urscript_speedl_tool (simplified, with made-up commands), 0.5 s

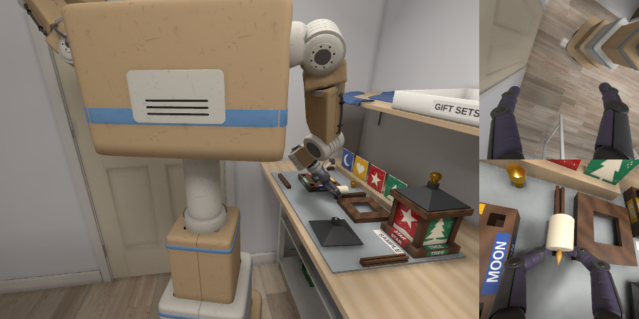R 406 513 901, 64 76 -12, 13 -26 -96, 18, tips 0 -18 146, 0 17 146. L -394 135 911, 0 100 -1, 59 -1 -81, 126, tips 0 75 146, 0 -74 147. Base. Camera 543, 0 36 93, 100 1 0

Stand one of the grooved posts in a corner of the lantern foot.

right: speedl(in_tool([0.000, -0.001, -0.001, 0.00, 0.00, 0.00]), a=5)
right: rq_move(204)
right: set_thumb([0.000, -0.007, 0.000])
right: set_index([0.000, 0.006, -0.001])
left: speedl(in_tool([0.000, 0.000, 0.000, 0.00, 0.00, 0.00]), a=5)
left: rq_move(0)
left: set_thumb([0.000, 0.000, 0.000])
left: set_index([0.000, 0.000, 0.000])
set_base([0.000, 0.000, 0.000])
